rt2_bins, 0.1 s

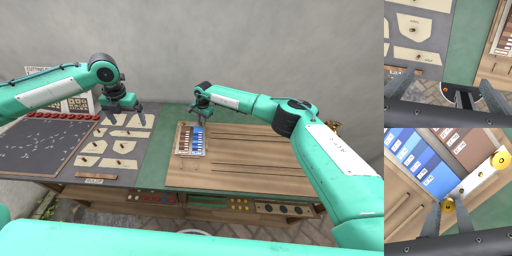R 712 -5 895, 0 0 -100, 55 83 0, 25. L 509 286 1073, 0 0 -100, 0 -100 0, 110. Base. Camera 137 7 1450, 69 5 -72, 7 -100 0

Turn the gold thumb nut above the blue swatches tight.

0 128 128 128 128 128 86 228 128 128 128 128 128 128 0 128 128 128
